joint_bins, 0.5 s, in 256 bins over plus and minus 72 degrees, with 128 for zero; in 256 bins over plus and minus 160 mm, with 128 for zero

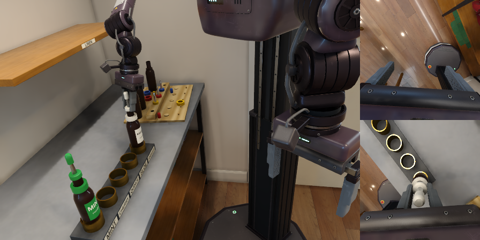R joints 43 88 -78 132 -50 -29 114, 325 -303 219, 24 3 -97, 13 -99 0, 29. L joints -29 97 14 125 -74 -3 127, 336 365 296, 0 0 -100, 0 -100 0, 110. Torso joints 930. Base. Camera 678 529 637, -49 -72 -49, -79 61 -11

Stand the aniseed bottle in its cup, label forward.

127 127 128 127 129 127 130 112 128 128 128 128 128 128 128 255 128 128 128 128
